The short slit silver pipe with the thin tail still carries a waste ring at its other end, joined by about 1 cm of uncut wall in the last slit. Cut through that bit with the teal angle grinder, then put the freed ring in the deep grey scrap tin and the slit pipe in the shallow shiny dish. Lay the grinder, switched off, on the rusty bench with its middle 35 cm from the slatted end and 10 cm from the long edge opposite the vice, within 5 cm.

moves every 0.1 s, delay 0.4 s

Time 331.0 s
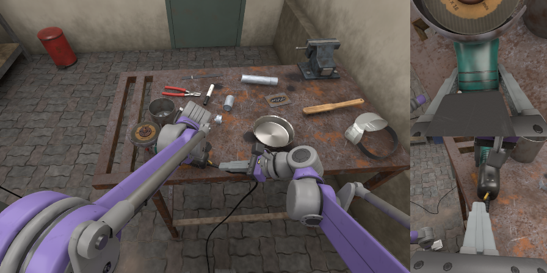C553 R511649334423557528534500594000e541553239 L468664357462591514534500594061e462560262

hold
hold
hold
hold
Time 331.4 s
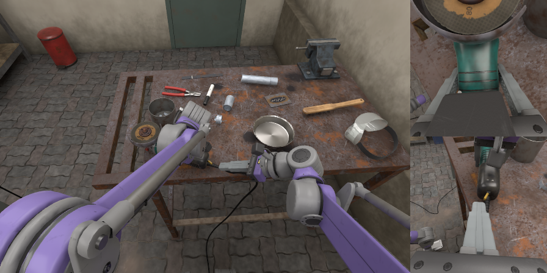C553 R511649334423557528534500594000e541553239 L468664357462591514534500594061e462560262

hold
hold
hold
hold
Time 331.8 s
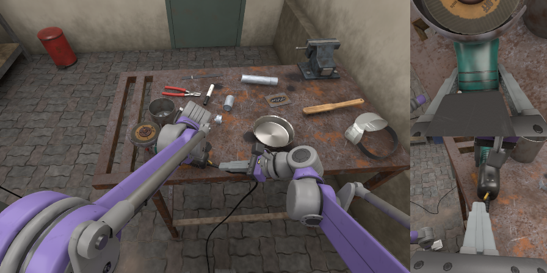C553 R511649334423557528534500594000e541553239 L468664357462591514534500594061e462560262

hold
hold
R491506502
R482513504
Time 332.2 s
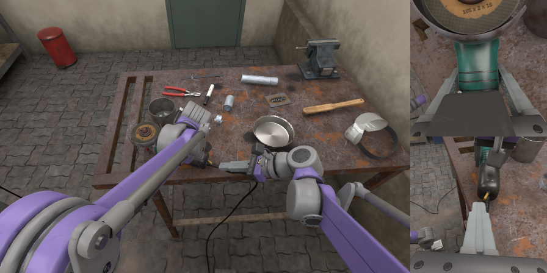C553 R511649334423557528534500594000e541553239 L468664357462591514534500594061e462560262

R478516504
R480514504
R489508505
R499503507
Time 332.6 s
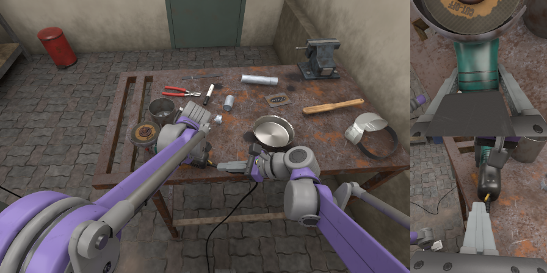C554 R514654335423557528534500594000e547556240 L473667357462591514534500594061e467563262

R503501508
R503500509
R503500509
R502500509
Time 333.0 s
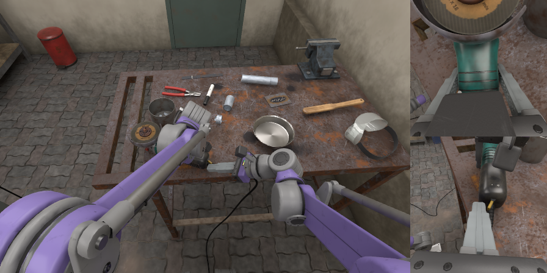C553 R502656337423557528534500594000e543554247 L468664357462591514534500594061e462560262

R501500506
R502498502
R511492498
R520486497
